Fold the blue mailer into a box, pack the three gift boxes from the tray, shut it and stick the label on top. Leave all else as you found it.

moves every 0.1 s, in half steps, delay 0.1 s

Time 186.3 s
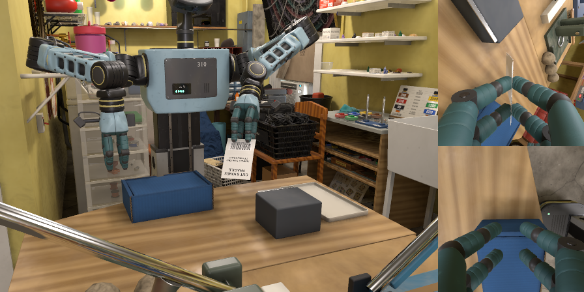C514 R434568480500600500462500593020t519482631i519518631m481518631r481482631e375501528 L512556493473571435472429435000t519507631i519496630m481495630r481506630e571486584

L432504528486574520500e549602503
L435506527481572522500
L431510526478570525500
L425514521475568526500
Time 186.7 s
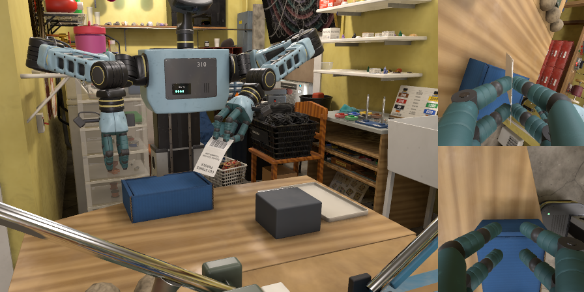C514 R434568480500600500462500593020t519482631i519518631m481518631r481482631e375501528 L501556497445564447457424452000t519507631i519495631m481494630r481506630e577497584

L408516509478558525500
L393518493481546522500
L384520475489528515500
L387520468494514508500
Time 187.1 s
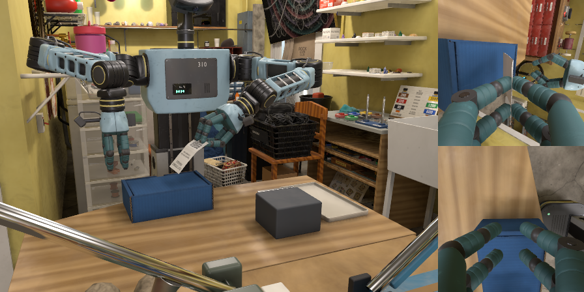C514 R434568480500600500462500593020t519482631i519518631m481518631r481482631e375501528 L486558499422551463455414477000t519507631i519495631m481494630r481506630e576520579

L418514473
L455506488
hold
L498500504
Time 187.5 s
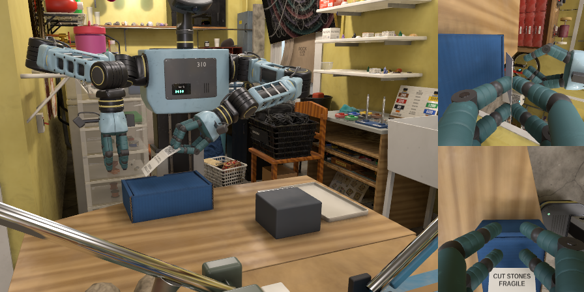C514 R434568479500600500462500593020t519482631i519518631m481518631r481482631e375501528 L471561494418547467457412482000t519507631i519495631m481494630r481506630e565525571

hold
hold
R501500503 L501520503
R503498503 L502540505
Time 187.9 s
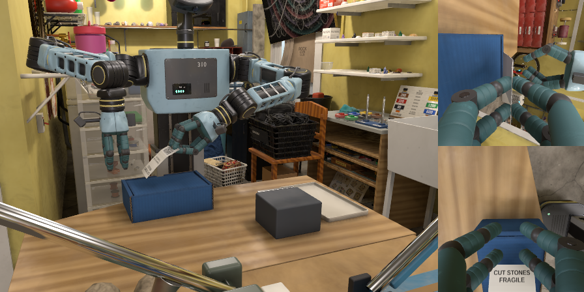C514 R434568480500600500462500593020t519482631i519518631m481518631r481482631e375501528 L471561494418547466457412482000t519507631i519495631m481494630r481506630e565525571

R505498504 L506552507
L512552508
L516550509
L517548510
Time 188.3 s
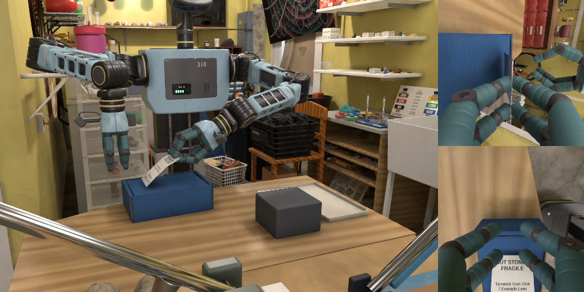C514 R434568480500600500462500593020t519482631i519518631m481518631r481482631e376501528 L471568495418547466457412482000t519507631i519495631m481494630r481506630e564530572

L519546511
L519542511
L513530510
hold
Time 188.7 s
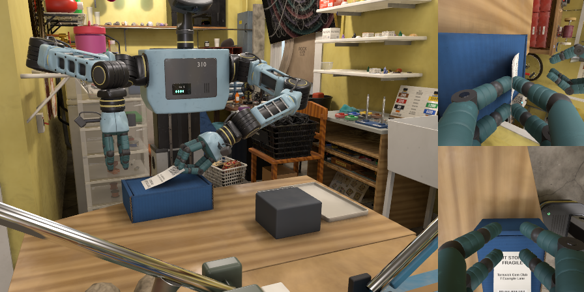C514 R434568480500600500462500593020t519482631i519518631m481518631r481482631e376501528 L474576496418547466457412482000t519507631i519495631m481494630r481506630e565535574

L503506503
hold
hold
hold
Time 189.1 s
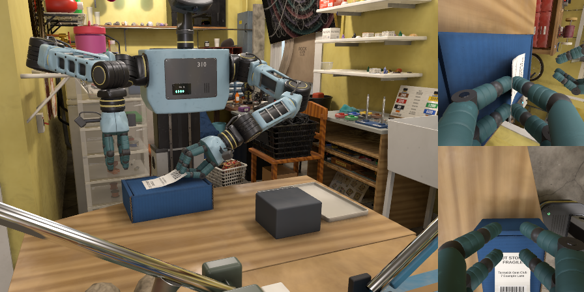C514 R434568480500600500462500593020t519482631i519518631m481518631r481482631e376501528 L475579496418547466457412482000t519507631i519495631m481494630r481506630e565537575

R539510520
R578524536
R608534547
R613538552
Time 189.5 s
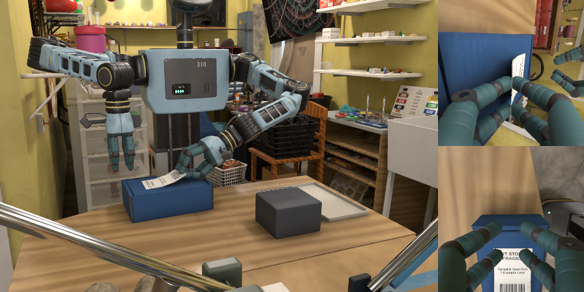C514 R439569482500600500462500593020t519482631i519518631m481518631r481482631e378501526 L475579496418547466457412482000t519507631i519495631m481494630r481506630e565537575

R591544542
R559548529e548504476
R529546518
R511540509
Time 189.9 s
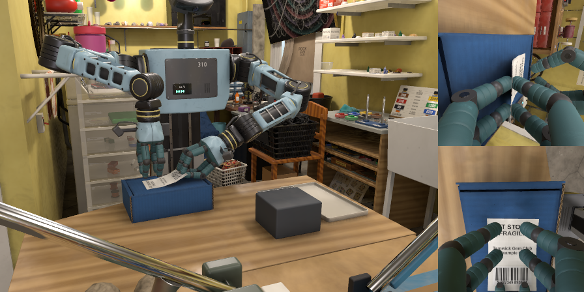C514 R456578488499600500462500593020t519482631i519518631m481518631r481482631e390501519 L475579496418547466457412482000t519507631i519495631m481494630r481506630e565537575

R503532503
R501526503
hold
R498516504r500498501
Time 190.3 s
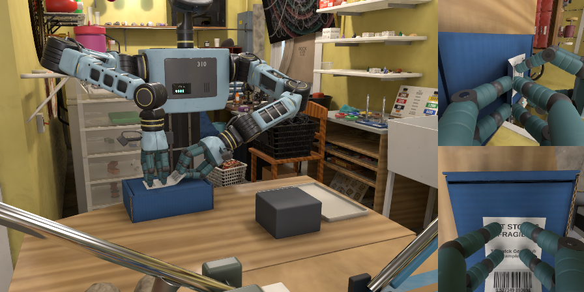C514 R457582489501600500462501593020t519482631i519518631m481518631r481484630e391502519 L475579496418547466457412482000t519507631i519495631m481494630r481506631e565537575

hold
Rr500498502
Rr500497502
hold
Rm500500501 L503494503t500494498i500508497m500506498r500493497
L503492503t500499500i500499500m500499500r500500501
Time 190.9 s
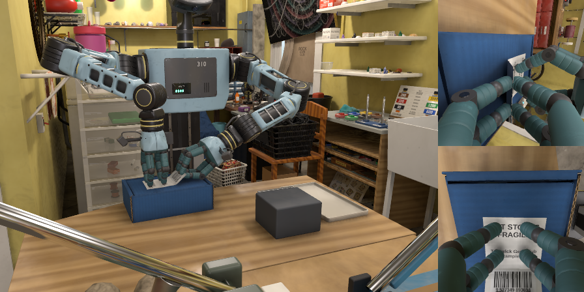C514 R457582489501600499462501592020t519482631i519518631m481518631r481484630e390502519 L475579496418547466457412482000t519507631i519495631m481494630r481506631e565537574

Rt500500501r500496503 Lt500502500i500498500m500498500r500502500
L504492502t500504500i500496500m500496500r500504500
Rr500495503 L504492502t500508500i500492499m500493500r500507499
L502492501i500492499m500492500r500507500
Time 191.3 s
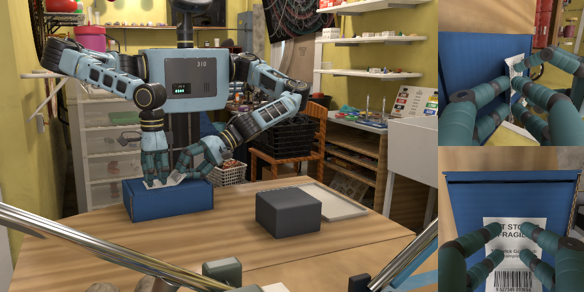C514 R457582489501600499462501592020t519482631i519518631m481518631r481484630e390502519 L475578496418547466457412482001t519508631i519491632m481491631r481508631e565536575

Li500493498m500494500r500505500
Rr500494503
Rm500501501 L504496502m500499500
Rr500493503 Li500500499
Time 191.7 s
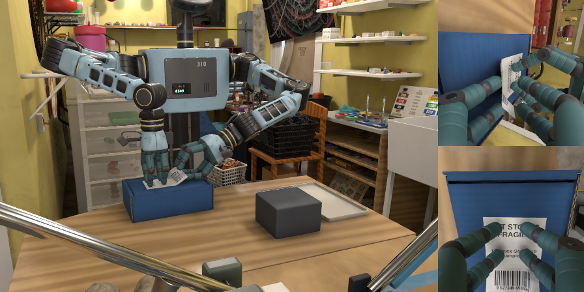C514 R457582489501600499462502592020t519482631i519518631m481518631r481484631e390502519 L475577496418547466457412482017t519515631i519482631m481484631r481514631e565536574

Li500501499
Rt500499500m500501500r500492502 Li500502499
R498516504 Li500503499
L509500504i500504499
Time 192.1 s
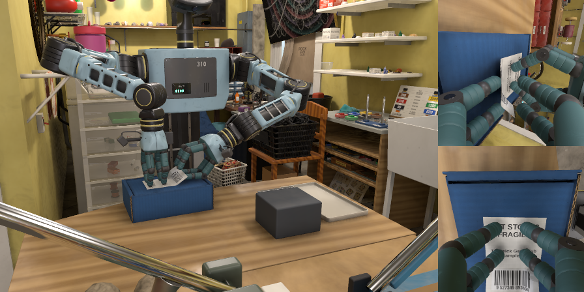C514 R457582489501600499462502592020t519482631i519518631m481518631r481484631e390502519 L475577497418547467457412482018t519515631i519482631m481484631r481515631e565536574

Rr500492503 L516500507i500504499
Rr500491503 L522500510i500504499
L528498511i500505499
L535496514i500506498
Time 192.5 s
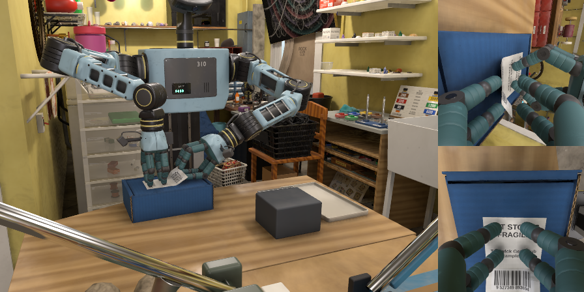C514 R457582489501600499462501592020t519482631i519518631m481518631r481483631e390502519 L476577497418547467457412482018t519515631i519481632m481484631r481515631e566536575

Rt500499501 L535496516i500502500m500501501
Rr500491503 L524500511i500499500
Rr500490503 L513500506
Lm500501500
